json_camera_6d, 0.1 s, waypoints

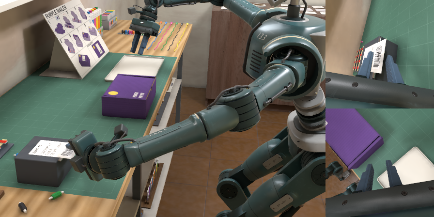R -101 -227 1642, -32 95 2, -78 -27 56, 28. L -221 108 1052, -56 -1 83, 41 86 29, 28. Base. Camera 615, 3 -91 -41
{"right": {"position": [-0.101, -0.227, 1.642], "rotation": [-0.533, -0.163, -0.831, -0.785, -0.272, 0.557], "gripper": 0.028}, "left": {"position": [-0.221, 0.108, 1.052], "rotation": [0.717, -0.508, 0.478, 0.414, 0.861, 0.295], "gripper": 0.028}, "base": [0.000, 0.000, 0.000]}

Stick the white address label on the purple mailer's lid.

{"right": {"position": [-0.100, -0.227, 1.642], "rotation": [-0.533, -0.170, -0.829, -0.782, -0.274, 0.559], "gripper": 0.028}, "left": {"position": [-0.223, 0.100, 1.047], "rotation": [0.713, -0.514, 0.477, 0.420, 0.858, 0.296], "gripper": 0.000}, "base": [0.000, 0.000, 0.000]}
